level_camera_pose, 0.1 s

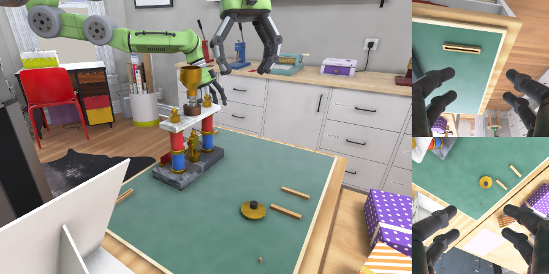R 76 91 491, 2 97 -25, 99 1 13, 61, tips 19 -38 146, 18 39 146, -18 38 146, -18 -39 146. L 34 311 886, 39 90 -20, 46 0 89, 68, tips 18 42 146, 18 -42 146, -18 -42 147, -18 42 146. Base. Camera 424, 0 45 90, 100 1 0
R519523373502597475599501513061t500500500i500500500m500500500r500500500 L509578472539590480546500589068t500500500i500500500m500500500r500500500 B500500500

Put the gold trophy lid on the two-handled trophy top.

R523524368515593467591500542061 L509578471538590480546500589068
